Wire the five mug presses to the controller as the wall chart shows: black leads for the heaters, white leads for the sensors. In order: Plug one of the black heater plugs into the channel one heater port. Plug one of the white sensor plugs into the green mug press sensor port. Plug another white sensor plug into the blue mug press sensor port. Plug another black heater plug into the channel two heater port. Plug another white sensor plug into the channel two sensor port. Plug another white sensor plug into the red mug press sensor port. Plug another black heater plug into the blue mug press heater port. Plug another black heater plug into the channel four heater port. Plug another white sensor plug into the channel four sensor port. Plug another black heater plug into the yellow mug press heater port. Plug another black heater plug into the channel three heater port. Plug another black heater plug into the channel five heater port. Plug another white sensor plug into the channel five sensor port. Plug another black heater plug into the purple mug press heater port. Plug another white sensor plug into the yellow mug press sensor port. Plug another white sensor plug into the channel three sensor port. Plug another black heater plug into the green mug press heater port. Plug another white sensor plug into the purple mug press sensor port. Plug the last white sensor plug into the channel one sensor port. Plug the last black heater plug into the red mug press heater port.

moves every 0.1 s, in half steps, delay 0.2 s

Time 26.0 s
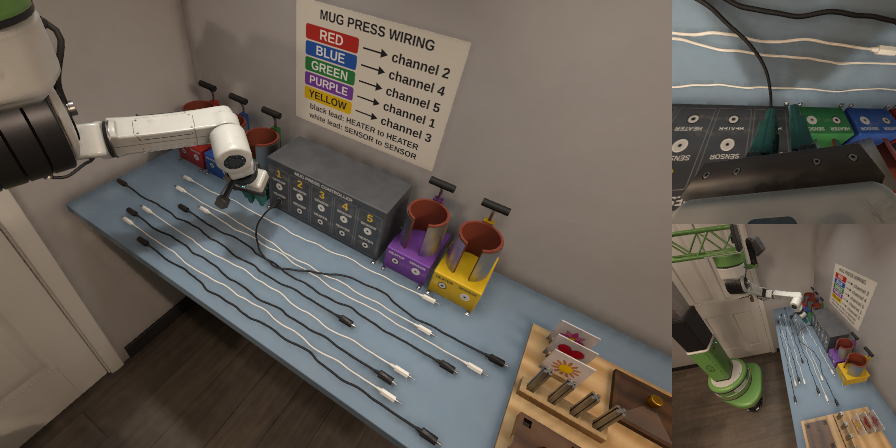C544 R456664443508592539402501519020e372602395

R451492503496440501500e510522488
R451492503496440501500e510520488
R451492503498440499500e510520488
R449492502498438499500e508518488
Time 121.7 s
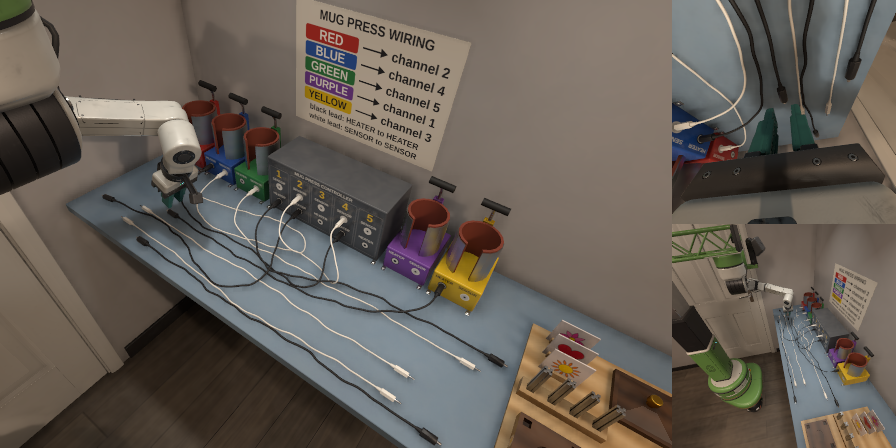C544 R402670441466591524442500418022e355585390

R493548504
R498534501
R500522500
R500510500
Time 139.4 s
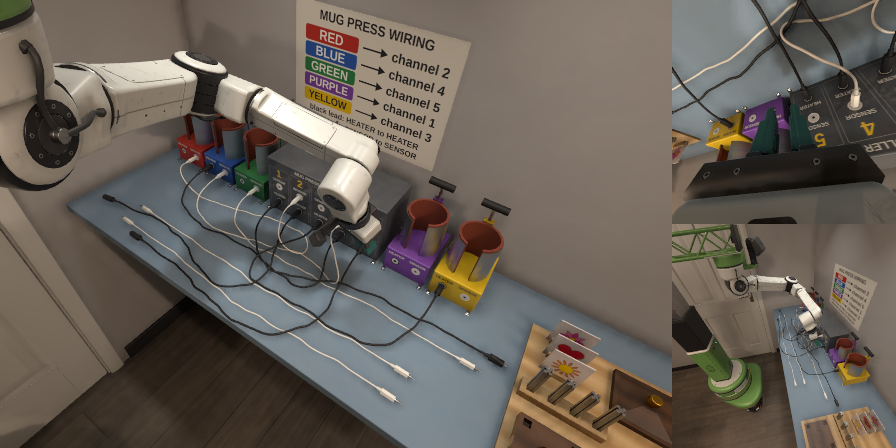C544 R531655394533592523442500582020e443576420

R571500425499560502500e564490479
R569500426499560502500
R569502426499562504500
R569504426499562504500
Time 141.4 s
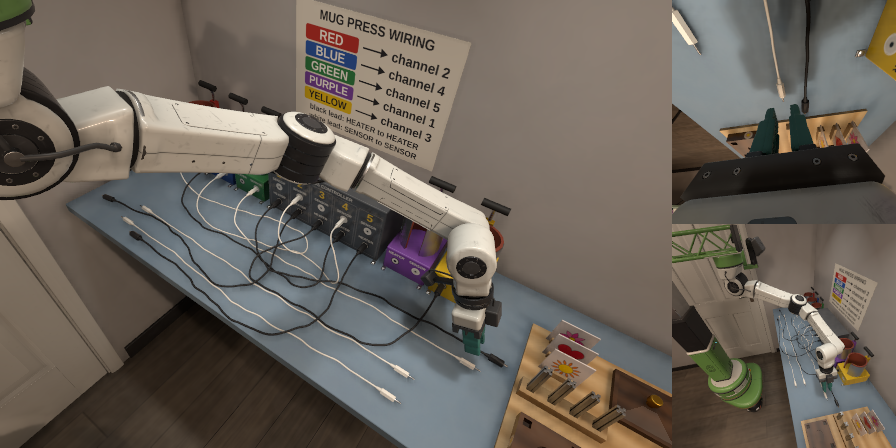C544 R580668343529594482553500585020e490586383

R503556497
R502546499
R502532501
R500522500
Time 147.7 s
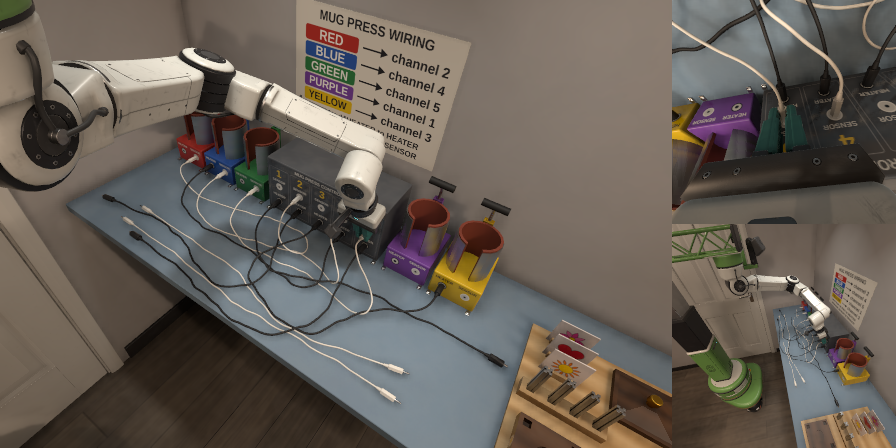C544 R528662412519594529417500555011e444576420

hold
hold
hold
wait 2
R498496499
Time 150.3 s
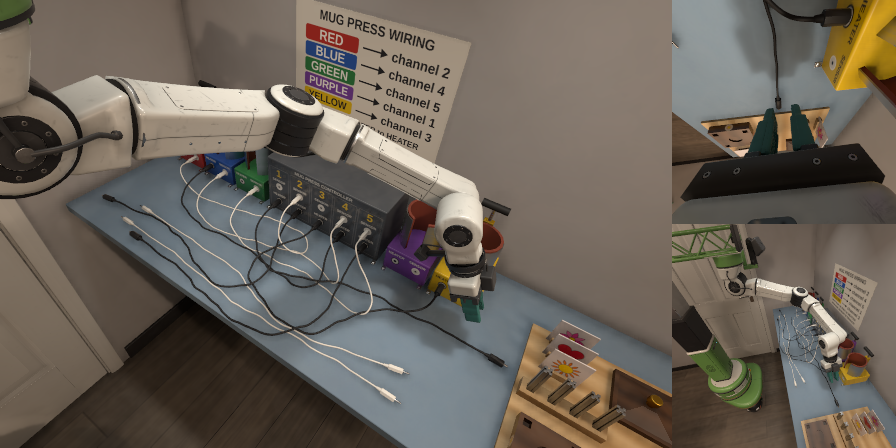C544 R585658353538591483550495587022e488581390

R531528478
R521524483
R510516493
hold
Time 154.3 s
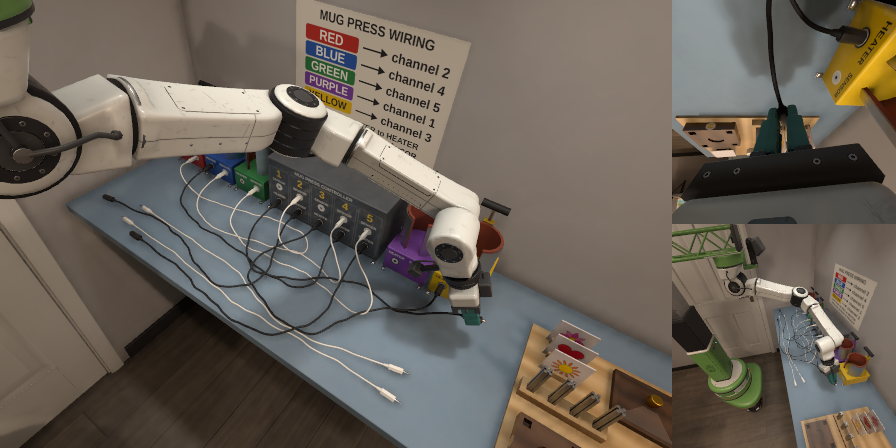C544 R576659360543590498513496599014e482574398

R426488562498436501500e460482539
R426494564500436500500e459490534
R423498566500436500500e456500531
R423504568498438499500e452506530
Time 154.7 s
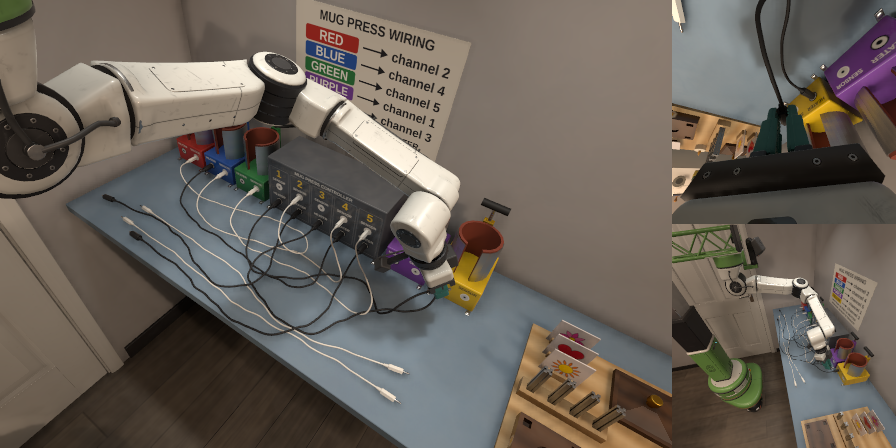C544 R560656372540591515467498594014e473569407

R425512568498442499500e453512526
R435524561500450500500e459520520
R460550545500458500500e481538501
R485568531500468500500e499546487
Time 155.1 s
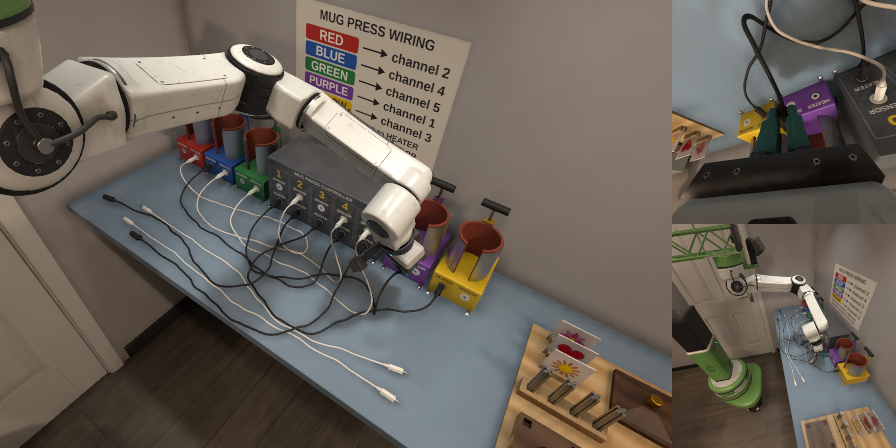C544 R544658387530591530430500571014e463572413

R502570521500480500500e510544480
R509556519500490500500
R513534520
R513514520
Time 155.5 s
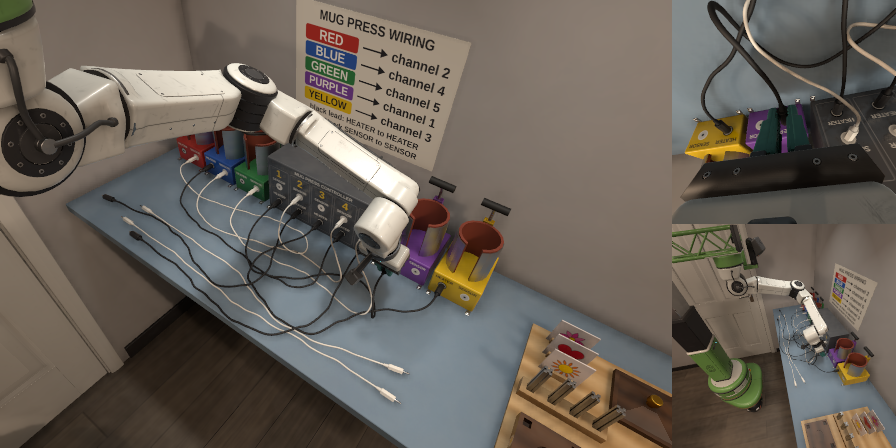C544 R541671393523591535417500556014e464581410

R509500513
hold
R500498500
hold
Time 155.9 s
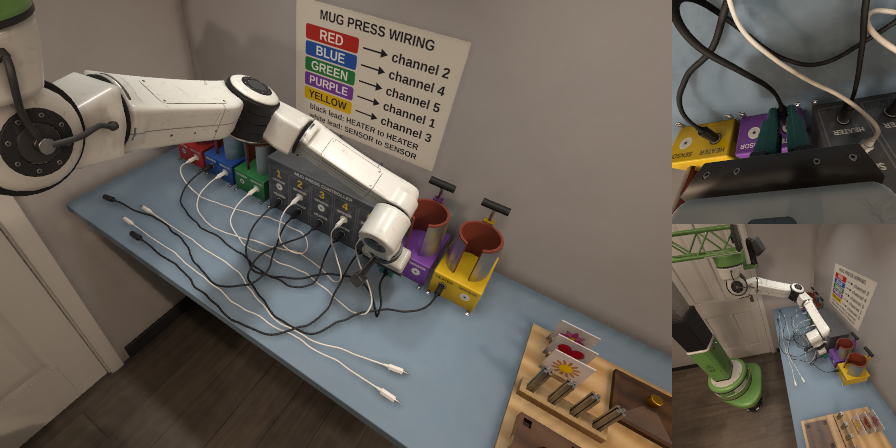C544 R543674396523591535417500555014e464582409

hold
R503498505
R506498508
R507498510
R507500510
R509500513
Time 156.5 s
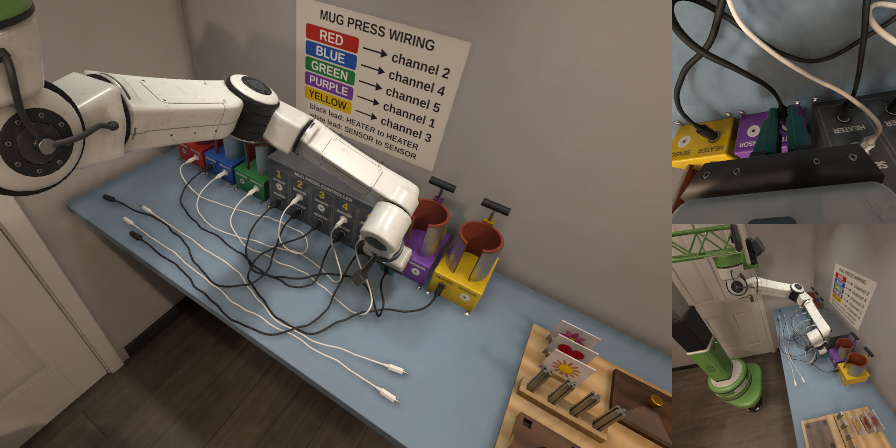C544 R544674398523591535417500555014e464582409

R511498513
R512498516
R512500518
R512500516
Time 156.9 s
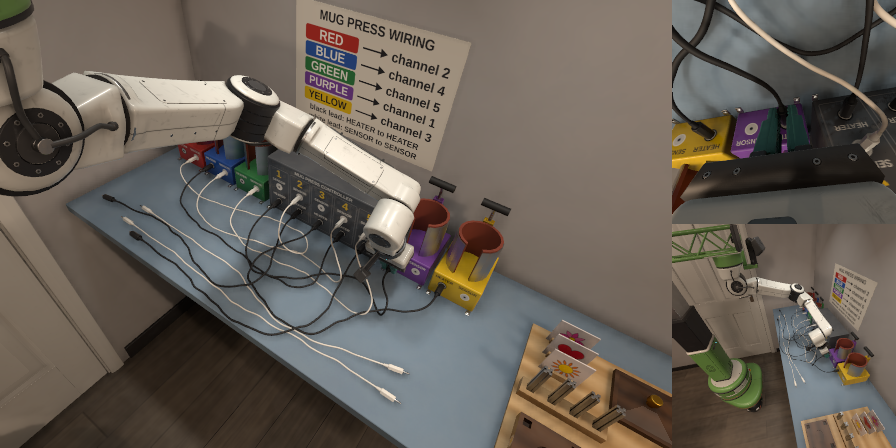C544 R545674399522591534416499555014e465582408

hold
hold
R503500503e502494501
R501500498e499496502
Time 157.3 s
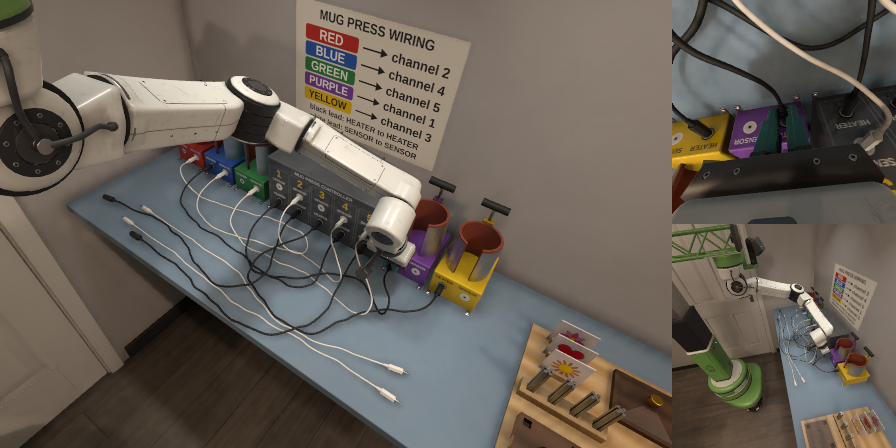C544 R546674400522591534416499555014e465582408

R499498496e499496502
hold
hold
hold
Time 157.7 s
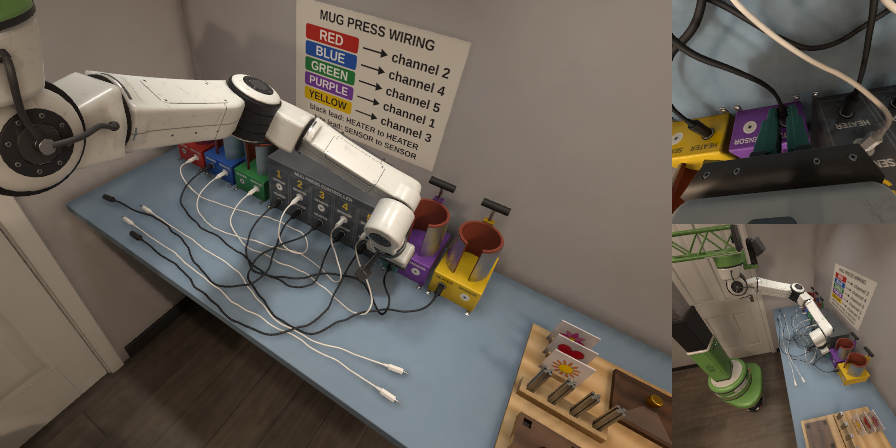C544 R546674400523591535416500555014e465582409

R499498498500500500513
hold
hold
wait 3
R497492495
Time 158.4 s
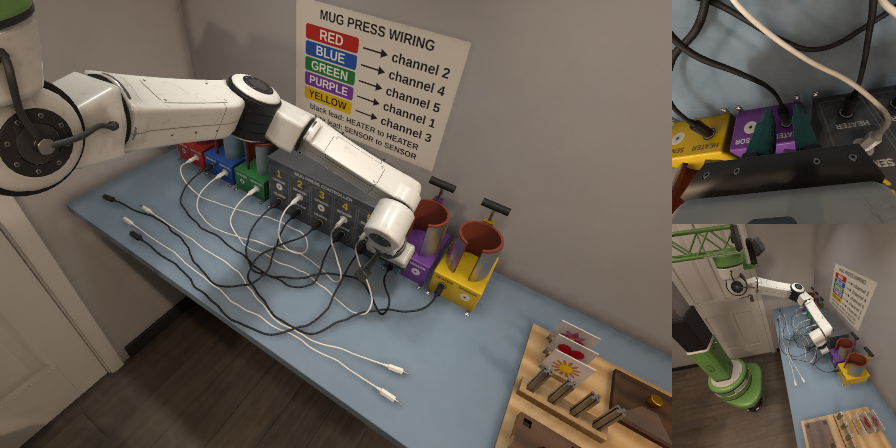C544 R546674400523591535416500555027e465582409

R493478488
R488452478500510500493
R479426465498526501500e477446531
R478422446498542501500
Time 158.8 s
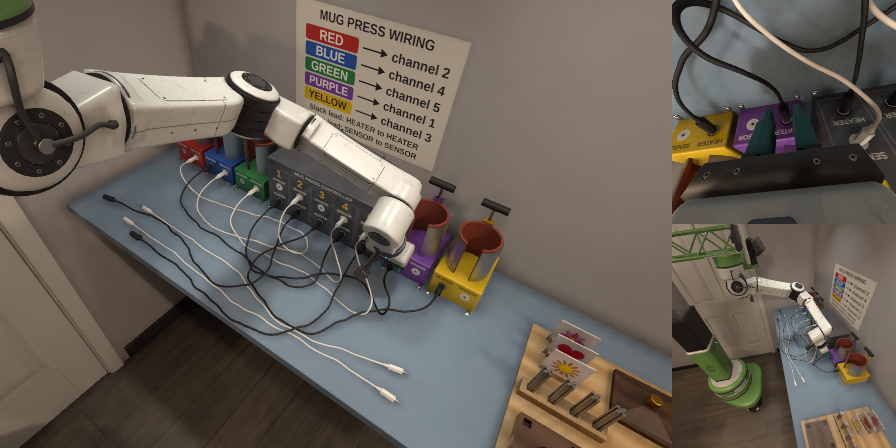C544 R544669397524591535418500557027e463579410

R479440428497554503500
R485466415497560503500
R490488412499562504500e508478500
R493502409498564506500e518482495
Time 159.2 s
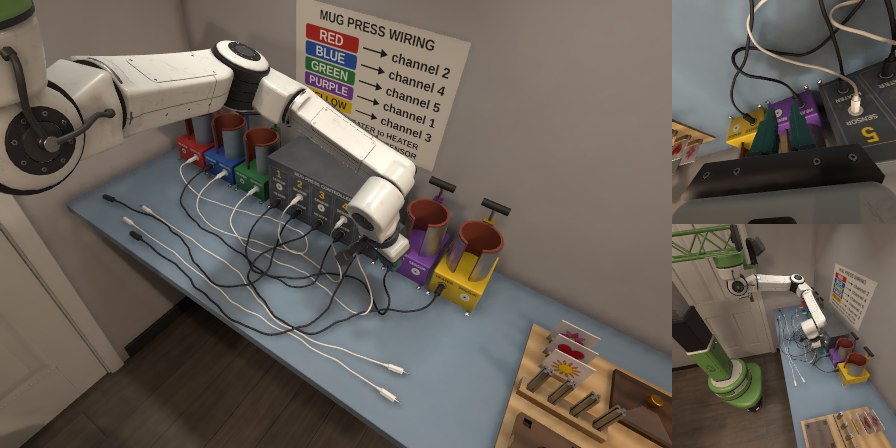C544 R540656383533592522444500583020e459569415

R492506410498564506500e521488491
R490508410499564504500e524492488
R491508406499564504500e532492484
R490508404499558504500e540496476
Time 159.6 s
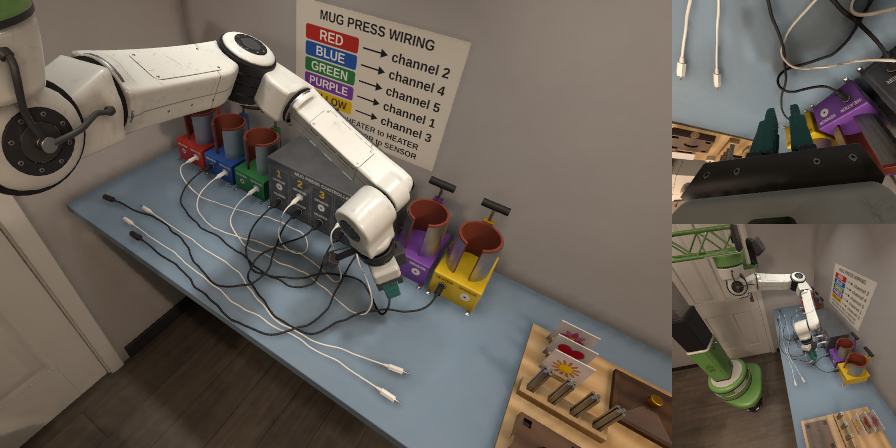C544 R538657364537593505489499599020e464566413

R490508404499550504500e543500473
R495512415499538504500
R506522441499524502500
R516528465500510500500
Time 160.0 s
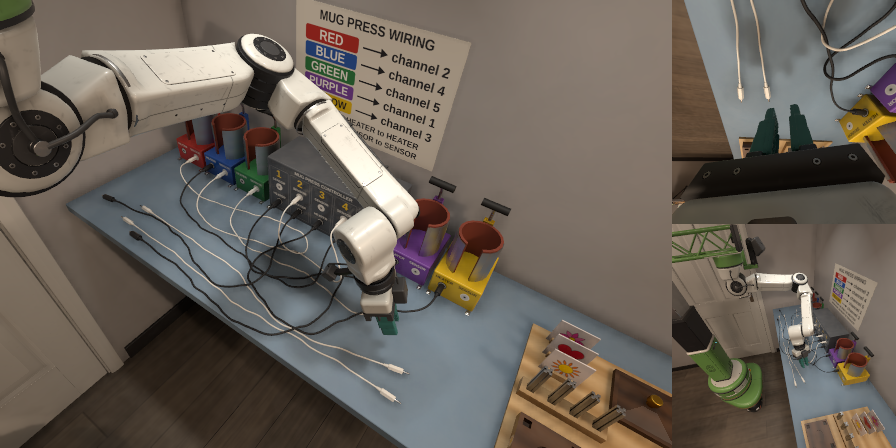C544 R537659344533594491526500597020e473566408

R520528481
R515522490500500500500
hold
hold
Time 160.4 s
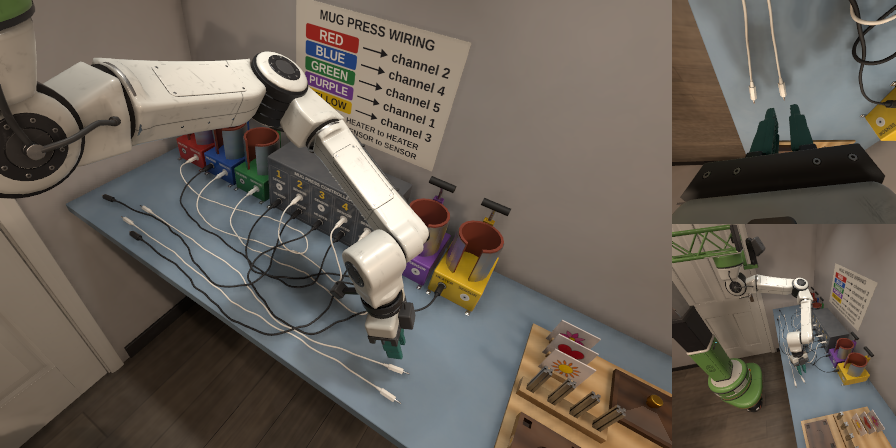C544 R540665339533594490530500595020e477571403

hold
R502512501
R504526499500502500500e507510491
R505544497500504500500
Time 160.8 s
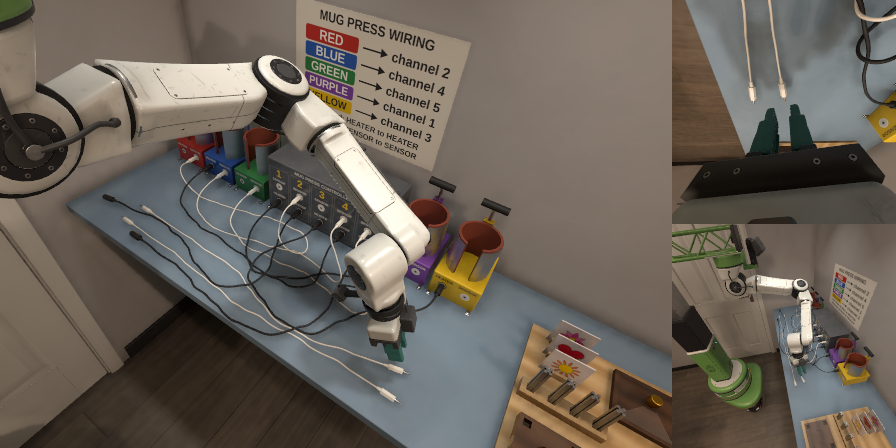C544 R540666339533594490530500595020e477572403

R507554496500506500500
R502556499
R502546501
R500534500
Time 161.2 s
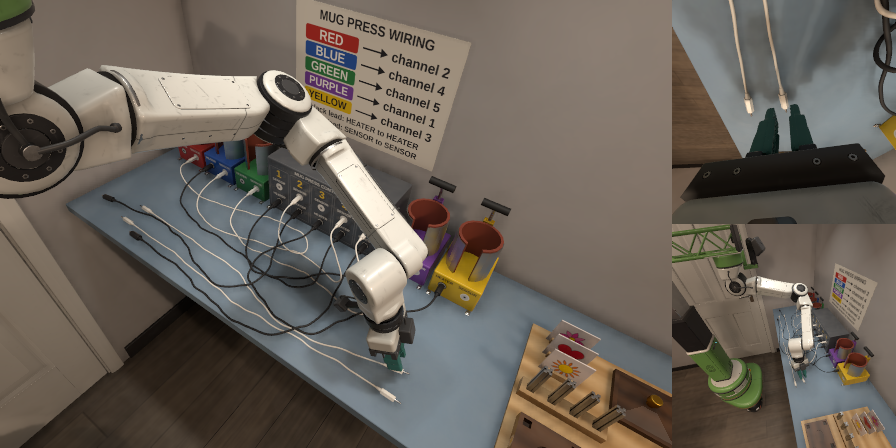C544 R542677338532594489533500594020e479578400

R500522500
R500510500
Re505496497
hold
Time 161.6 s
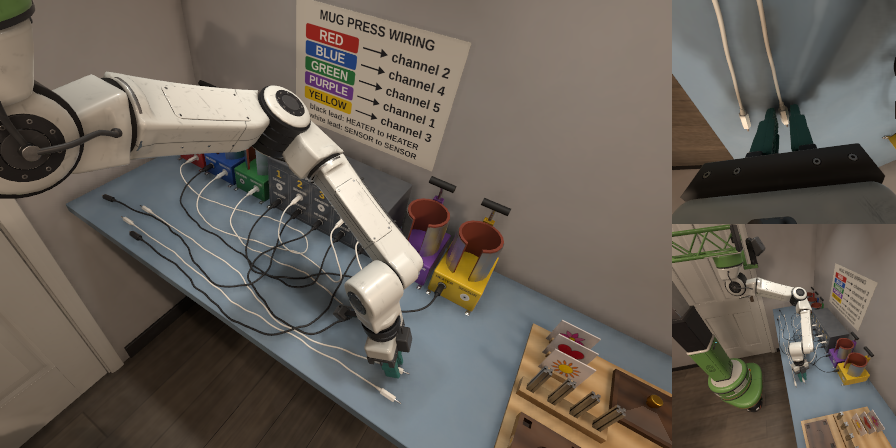C544 R542682338532594489533500594020e478582399

R500500500500502500480
hold
hold
hold
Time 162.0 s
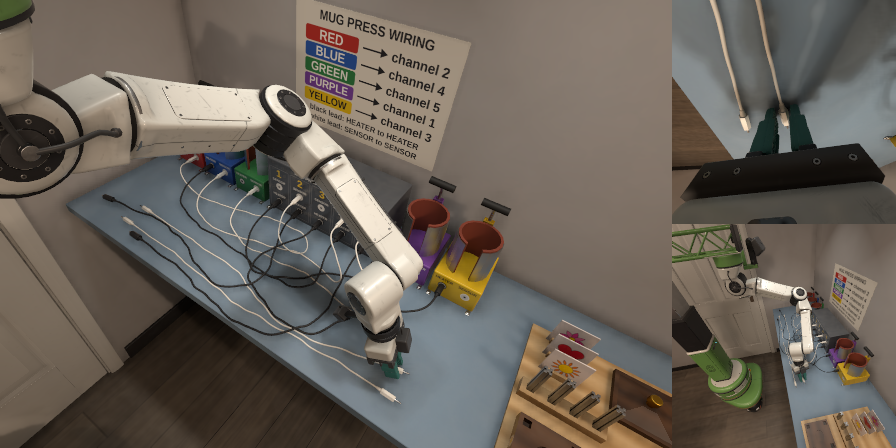C544 R542682338532594488534500594020e479581398

hold
hold
hold
hold
R502482499
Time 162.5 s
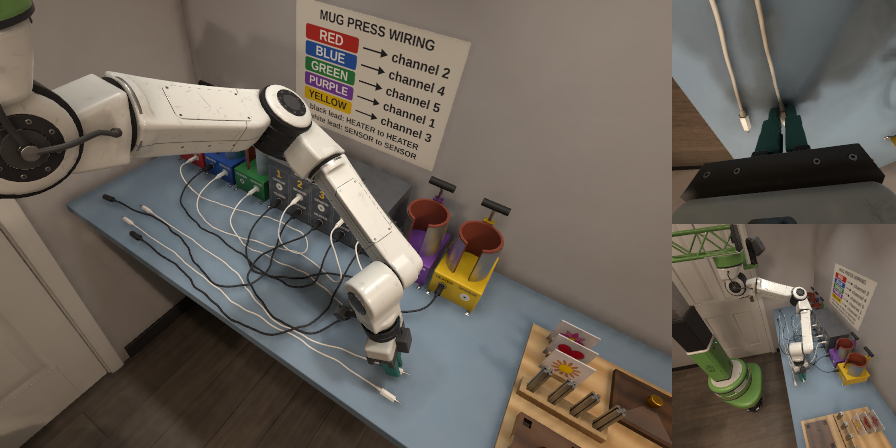C544 R542682338532594488534500594011e479581398

R506464500500496500500
R519442507500480500500
R532432517500462500500e507470506
R548446530500448500500e516478494
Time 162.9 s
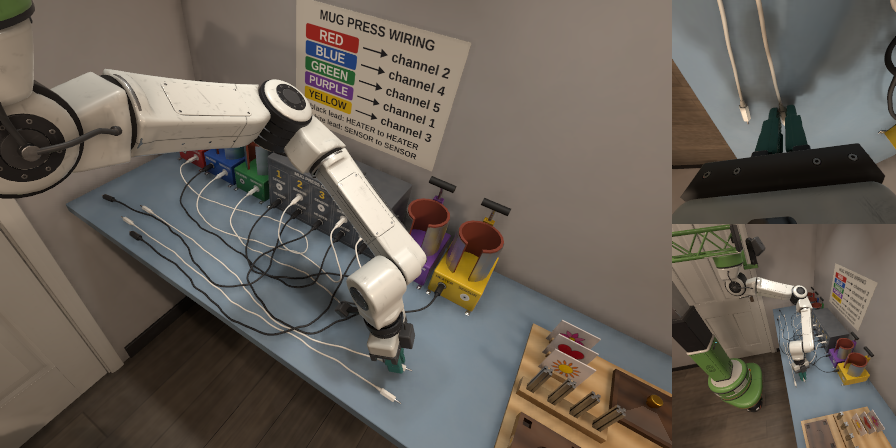C544 R544675339533594490528500596011e479578400

R556468539500440500500e519494485
R557486541500438500500e521506477
R555494542501438498500e522510473
R553498542501438498500e525512470
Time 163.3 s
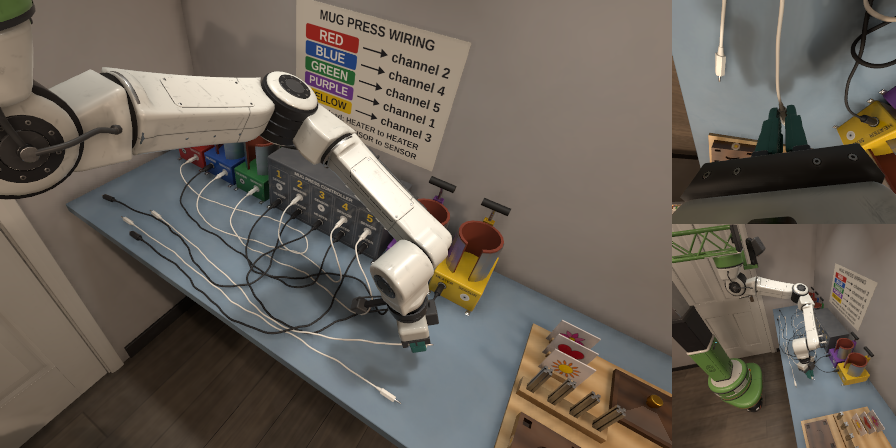C544 R555667347533594504486500599011e483576397

R552498544500438500500e529512464
R552498544500438500500e532510459
R554498544502438501500
R557502547502442499500
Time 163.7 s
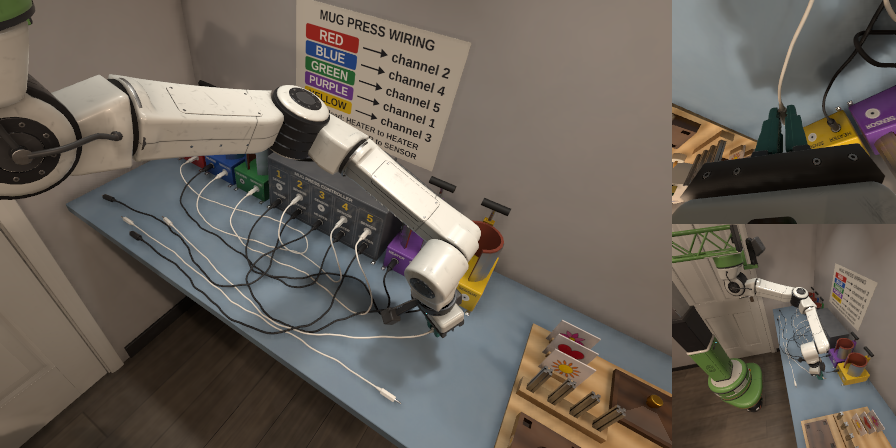C544 R566667356528594519443500582011e488578390

R557512547501450498500
R542528543501468498500
R530538535500484500500
R521530529
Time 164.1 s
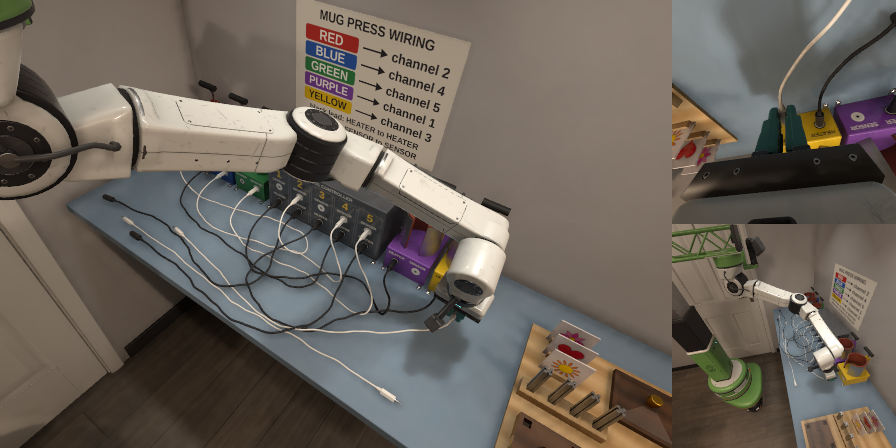C544 R577670366519594528418500557011e495582378

R516512523501500498500
R508502515
hold
hold
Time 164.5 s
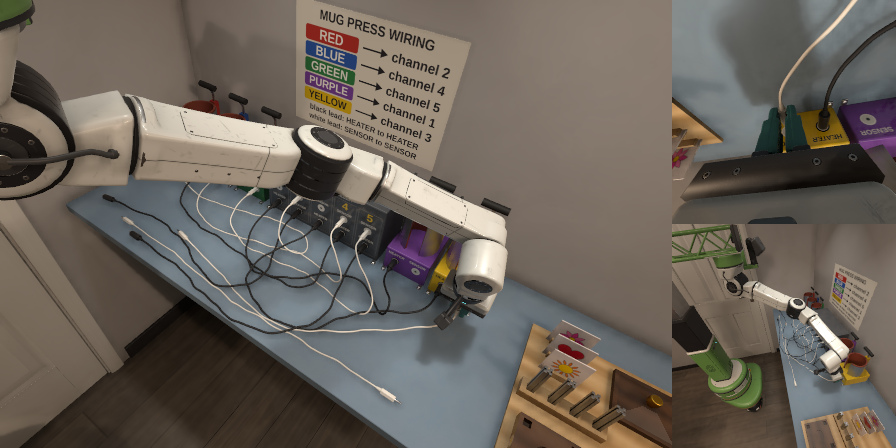C544 R580674371519594528417500555011e496585374

hold
R503498503
R506498508
R509500511
R509500513
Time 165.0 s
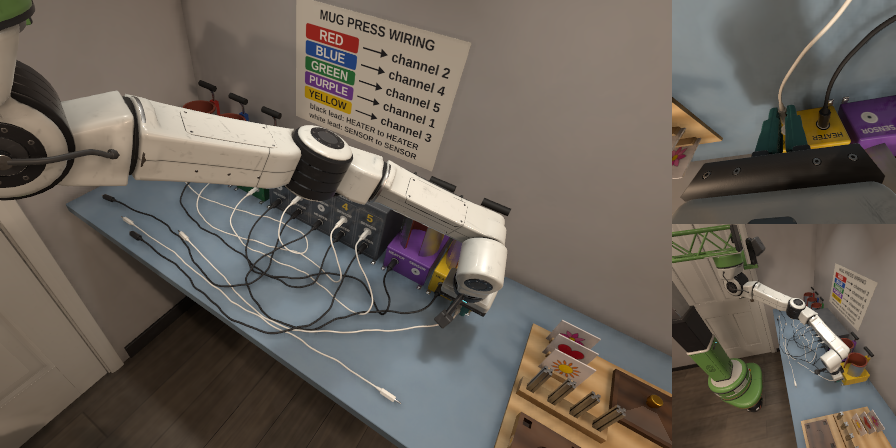C544 R581674372519594528417500555011e497585374

R509500513
R510500515
R514500518
R513500520
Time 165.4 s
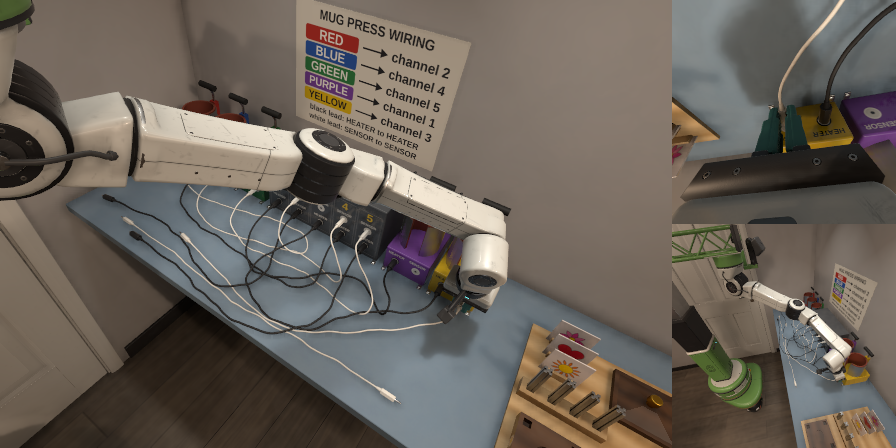C544 R583674374519594528417500555011e497585372

hold
hold
hold
hold
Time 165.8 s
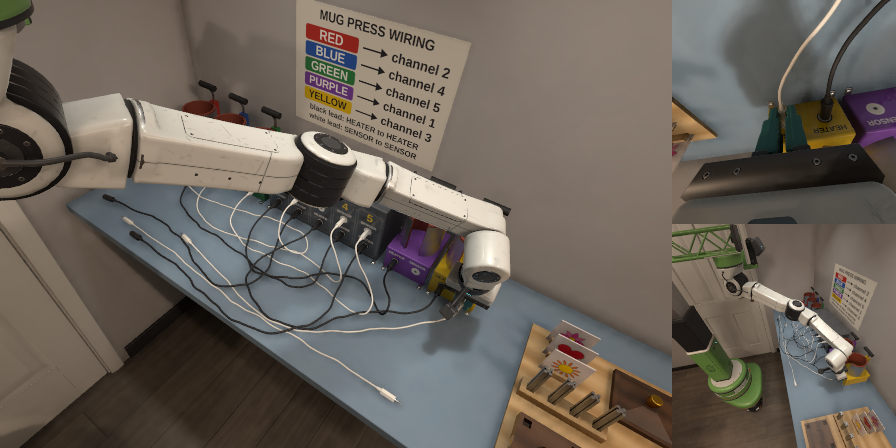C544 R583674375518594528417500555011e498585370

R503500505
R498500499
R497500497
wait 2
R498498499499498502516
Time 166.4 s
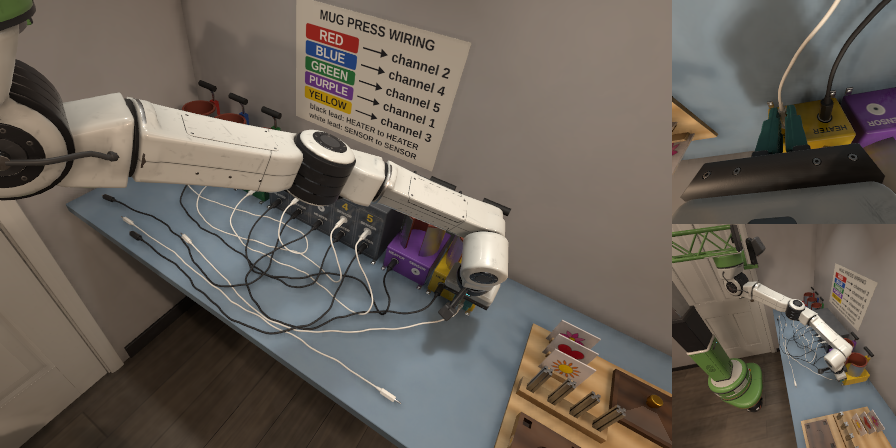C544 R583674375520594528417500556011e497585372

hold
R499498498500500500500
hold
hold
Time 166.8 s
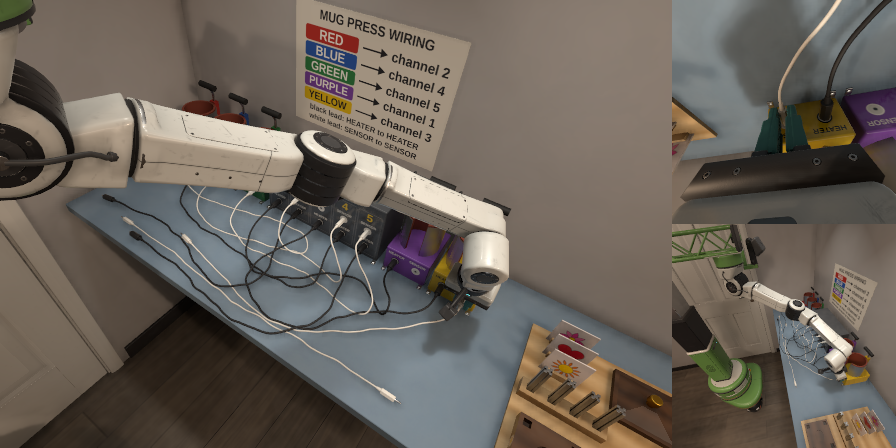C544 R583674375519594528417500555021e498585372

hold
R498498499
R495486495e501484511
R489466487500498500492
R480438474500494500500
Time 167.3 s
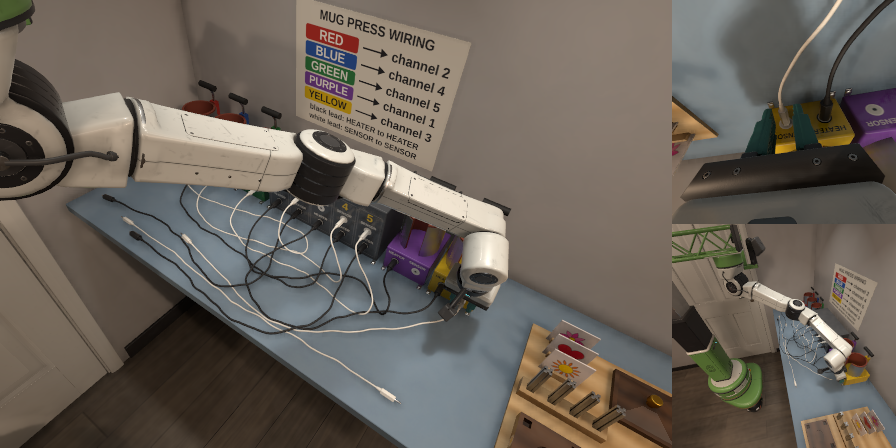C544 R583673374519594528417500555027e497584373

R468420466500492500500
R448426477500488500500
R426448498499484502500
R402474522499480502500e450480575
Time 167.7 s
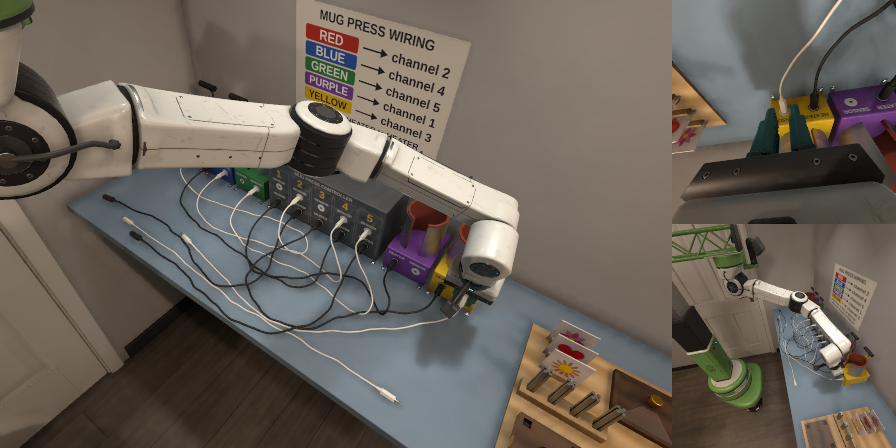C544 R576659369518594530414501551019e494576383

R387492539499476502500e436486580
R381502547499472502500e429494575
R381504547499470502500e424498570
R381504547499468502500e422500563
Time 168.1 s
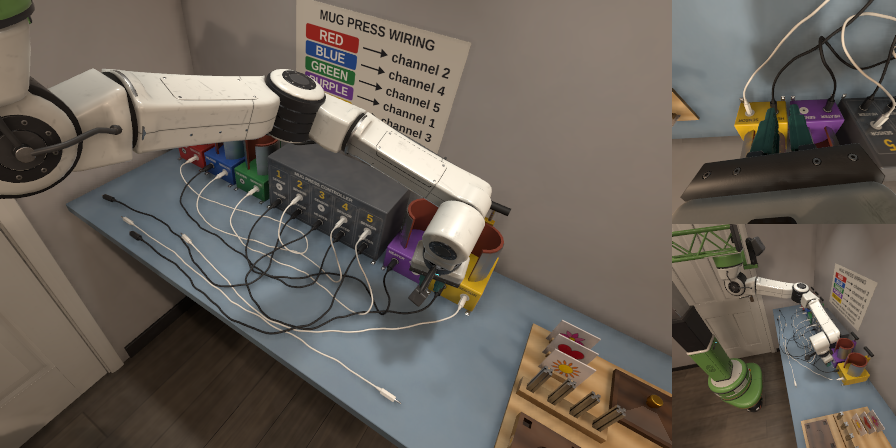C544 R553656376513594532406500535019e481573400

R380504549499466502500e419498558
R380504549500466500500e412502554
R380502549500464500500e407506549
R380504549499462502500e407502542
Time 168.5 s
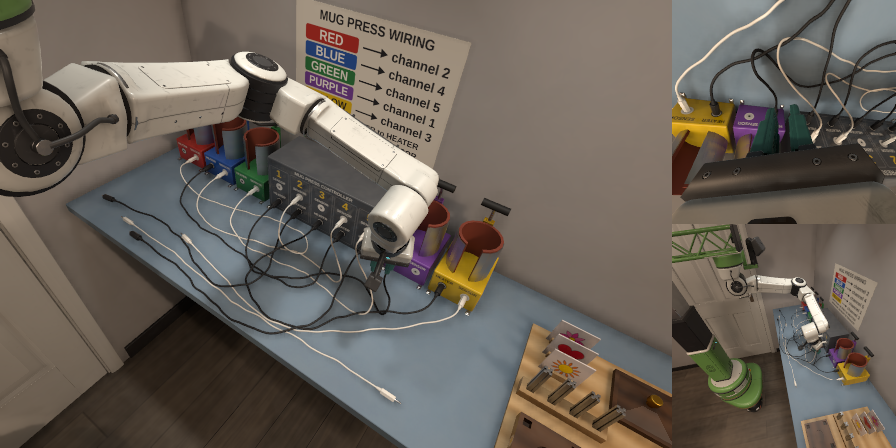C544 R528656386505594534401501512019e463572413

R382504550499462502500e404500537
R382502550499464502500e397498533
R382502550499464502500e395498526
R381502547500464500500e391496519
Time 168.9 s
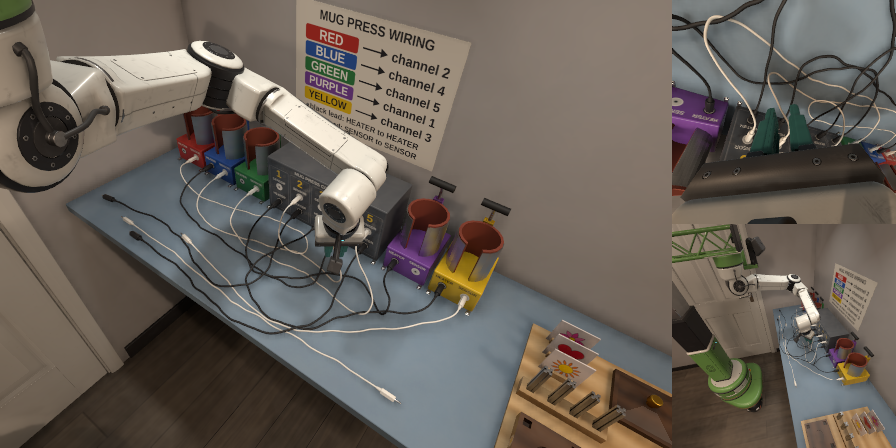C544 R503657396495594534401500485019e442573421

R381504545500464500500e386494514
R381502545499466502500e386492505
R381502545499466502500e384488498
R380502543500468500500e384484490
